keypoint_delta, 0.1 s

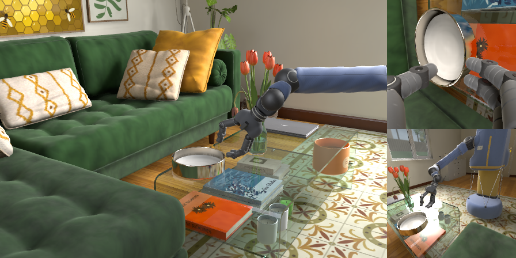R 117 502 1401, -56 74 37, 62 67 -41, 43, tips 0 -34 177, 15 32 178, -15 32 178. Camera 627, -1 30 95, 100 2 0

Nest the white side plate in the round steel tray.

R524469484476470515517521488t500482500i500518500m500519500
